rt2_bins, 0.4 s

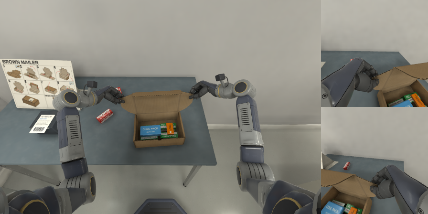R 595 -152 198, -5 71 -71, 100 7 0, 0, tips 16 41 123, 22 53 125, 5 53 125, -12 52 121, -28 51 109. L 567 187 198, 7 -70 -71, -99 -10 0, 0, tips 16 -41 124, 22 -53 125, 4 -53 125, -13 -50 122, -28 -51 109. Base. Head 0 50. Camera 112 0 691, 64 0 -77, 0 -100 0

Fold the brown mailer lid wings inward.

0 121 128 127 127 128 105 255 128 130 126 128 127 126 128 126 127 128 128 128 128 128 128 121 126 127 129 128 149 255 128 127 128 128 129 127 128 130 127 129 132 126 128 128 128 128 128 128 128 128
